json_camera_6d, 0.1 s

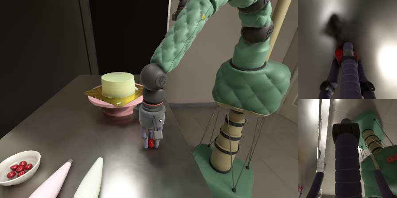R 219 -456 1005, -2 90 44, 63 -33 70, 102. L 7 157 503, -3 90 44, 81 -24 54, 30. Camera 376, 2 -90 -44
{"right": {"position": [0.219, -0.456, 1.005], "rotation": [-0.775, -0.289, 0.561, 0.631, -0.328, 0.703], "gripper": 0.102}, "left": {"position": [0.007, 0.157, 0.503], "rotation": [-0.587, -0.367, 0.722, 0.809, -0.238, 0.537], "gripper": 0.030}}

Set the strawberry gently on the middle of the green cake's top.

{"right": {"position": [0.219, -0.456, 1.005], "rotation": [-0.775, -0.290, 0.561, 0.631, -0.327, 0.703], "gripper": 0.102}, "left": {"position": [0.007, 0.141, 0.501], "rotation": [-0.587, -0.367, 0.722, 0.809, -0.238, 0.537], "gripper": 0.029}}
